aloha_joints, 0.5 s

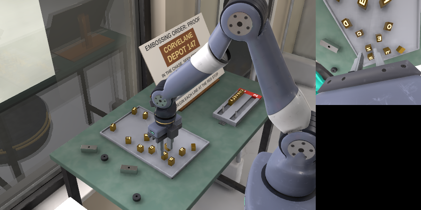R joints 5 37 101 0 41 -157, 456 -36 57, 0 0 -100, -48 -88 0, 32. Torso joints 551. Base. Camera 212 780 874, 25 -76 -60, -95 -30 -2
[0.093, 0.654, 1.768, 0.002, 0.716, -2.734, 0.29, 0.551, 0.000, 0.000, 0.000]

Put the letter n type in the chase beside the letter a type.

[0.097, 0.659, 1.769, 0.007, 0.709, -2.739, 0.29, 0.551, 0.000, 0.000, 0.000]
